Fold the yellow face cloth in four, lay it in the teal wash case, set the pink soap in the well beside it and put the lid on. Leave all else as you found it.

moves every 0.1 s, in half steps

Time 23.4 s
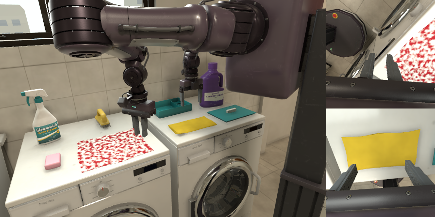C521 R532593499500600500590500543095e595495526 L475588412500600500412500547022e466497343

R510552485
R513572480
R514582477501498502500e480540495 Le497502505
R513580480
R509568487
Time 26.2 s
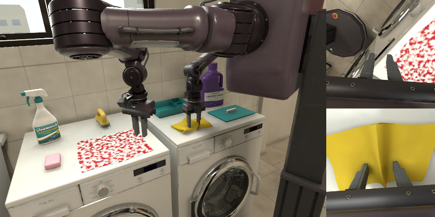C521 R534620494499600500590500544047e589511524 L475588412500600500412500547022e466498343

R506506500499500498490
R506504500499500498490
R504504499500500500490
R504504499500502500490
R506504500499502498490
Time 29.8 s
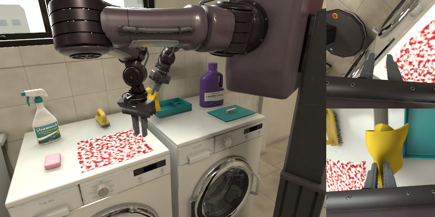C521 R478584526457590497579539547010e582499521 L475588412500600500412500547022e466498343

R410514526498496528500
R426528525498498523500
R450546523499498519500
R473556520499498513500
R488548516500500508500
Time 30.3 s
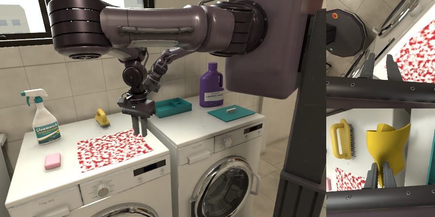C521 R462595532444583494571552548010e571510515 L475588412500600500412500547022e466498343

R496530509500500506500
R501514504
hold
hold
hold
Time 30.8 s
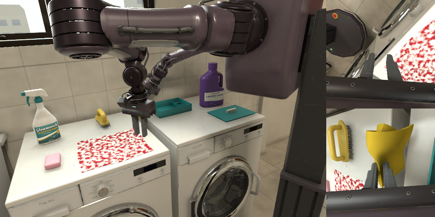C521 R461598533442582494570553548010e569513513 L475588412500600500412500547022e466498343

hold
hold
R506498498
hold
hold
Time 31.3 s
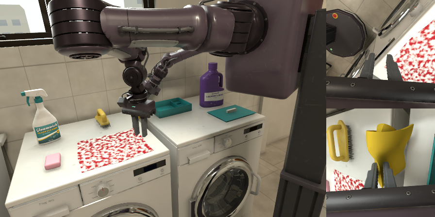C521 R461598533442582494570553548010e570513514 L475588412500600500412500547022e466498343

hold
hold
hold
hold
R514498504 L499498484500500500517
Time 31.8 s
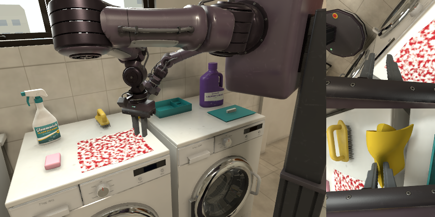C521 R462598533442582494570553548010e570513514 L475588412500600500412500547022e466498343

R526500509 L496500464500502500535
R541500519498500501500 L489502434500504500500
R555502526498500499500 L484502407500506500540
R565504531498500499500 L480502393500506500540
R568506533499500496500 L480502387500506500540
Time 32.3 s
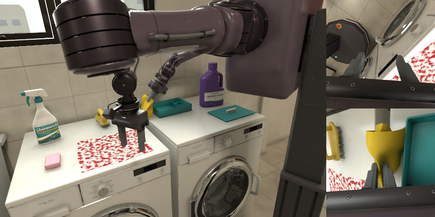C521 R475600540444583494571552547010e579513520 L470589389500600500414500551070e479502322

R566512533499500496500e530490516 L479504385500508500531
R561516530499500496500e528492511 L478504388500508500523e586504429
R558522529498502494500e522506510 L477504390498506501500e579484448
R558528527500502494500 L479504400499506502500
R558528527500502494500 L485500427
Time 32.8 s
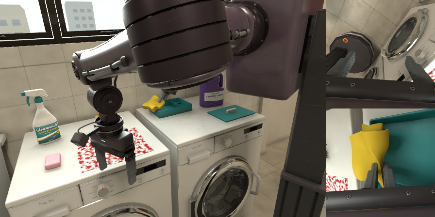C521 R491605548448585494574548547010e589512524 L464590359500600501417500556100e504502303

R555526526500502494500 L492498457498502501500e517464493
R551524525502502493500 L498500480498502501500e497464503
R546522524504502493500
R545520520504502493500
R542516517503502495500 L502498499
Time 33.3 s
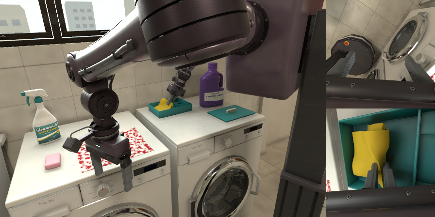C521 R504612555453588497577543547010e595512525 L463590356500600500418500557100e507497302

R532510511503502495500
R523506508503500497526
R512504505501500498500
hold
hold
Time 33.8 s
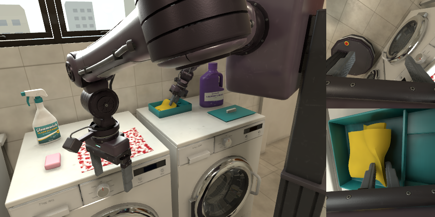C521 R507613556455589498578541547025e597513526 L463590356500600500418500557100e507497302

hold
hold
R504496499
R506486500
R512476505501500498500
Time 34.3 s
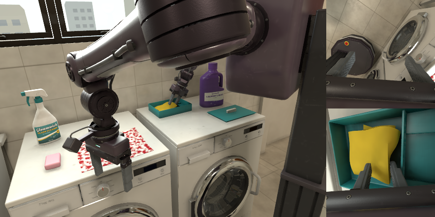C521 R508612557455589498579540547036e597512526 L463590356500600500418500557100e507497302

R517456508503502495500
R521440507504502493500
R514430498506502486500
R510432483508504479500
R512446455506504477500
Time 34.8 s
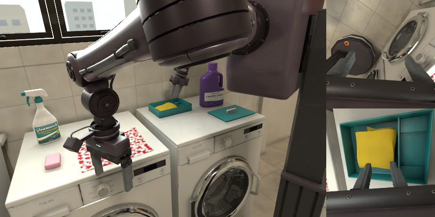C521 R511595555467594505584527547036e600501527 L463590356500600500418500557100e507497302

R523466429502502477500e489462497
R534482409500500477500
R542490399496500480500
R545494396494500481500
R543494398494500479500
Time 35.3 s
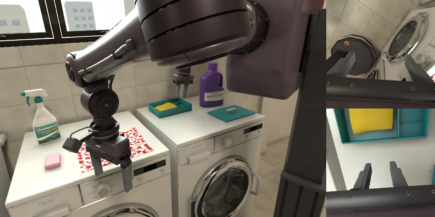C521 R521591529487599503588510546036e600495527 L463590356500600500418500557100e507497302

R542496400494498481500
R537496406495498483500e477488494
R530496429496500487500
R520498455497500490500
R510498478
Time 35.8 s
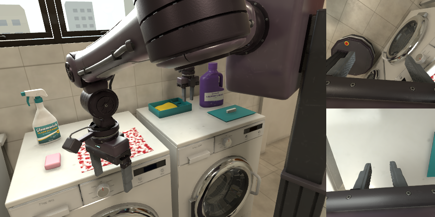C521 R529590510499600500589500546036e596493526 L463590355500600500418500557100e507497302

hold
hold
R502500499
hold
hold
hold
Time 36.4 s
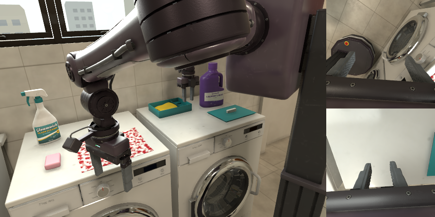C521 R529590509499600500589501546036e596493526 L463590356500600500418500557100e507497302

R502500499
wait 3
B500501497
B500502487
B500504472
B501507458
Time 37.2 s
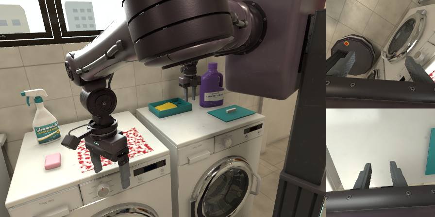C521 R533590511499600500591501543036e600493524 L460590360500600500420500561100e502497304

B501509447
B501510439
B502511433
B502512430
B502512430
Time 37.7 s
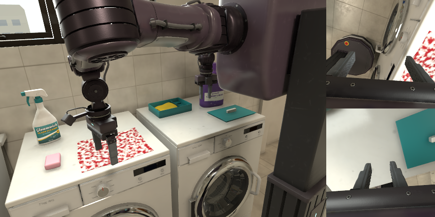C521 R556590518499600500598501520036e625493514 L450590388500600500437500578100e477497324

B501511434
B501509440
B501508449
B501506461
B501504474
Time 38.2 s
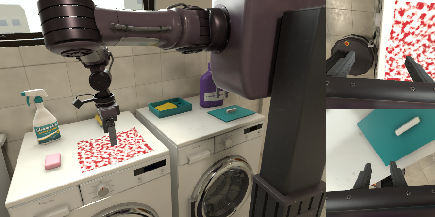C521 R578590518499600500600501498036e645493501 L447590415500600500455500590100e459497347

B500502488
hold
R501498498
hold
hold
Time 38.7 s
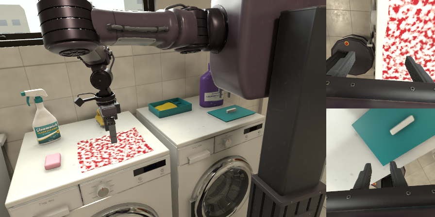C521 R580590518499600500600501496036e646493499 L446590417500600500457500590100e458497349

hold
L484500501
L461502503e487490520
L431504505
L403506509
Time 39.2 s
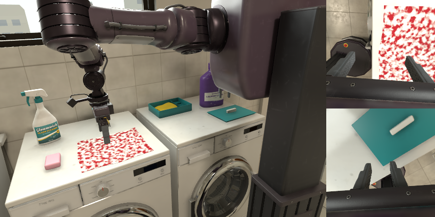C521 R580590518499600500600501496036e646493499 L437591418500600500457500590100e456496352

L385508512
L379508514500500500503
L379508512
L381510512
L389516511
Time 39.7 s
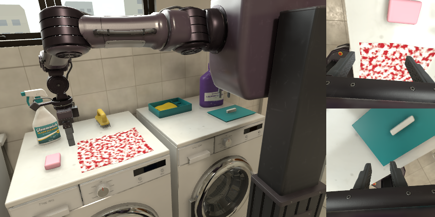C521 R580590518499600500600501496036e646493499 L403594422501600500457501590100e447500368

L399526510
L417544507
L439558505
L461550503
L480534502
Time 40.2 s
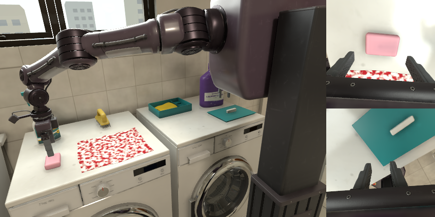C521 R580590518499600500600501496036e646493499 L382606425501600500457501590103e443510391

L495514497
L501502498
L504496499501500502500
L504498499
hold
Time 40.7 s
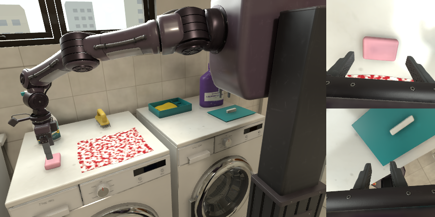C521 R580590518499600500600501496036e646493499 L381609424500600500457500590103e443511393

hold
L504502499
L504510499
L503522497
L503530497
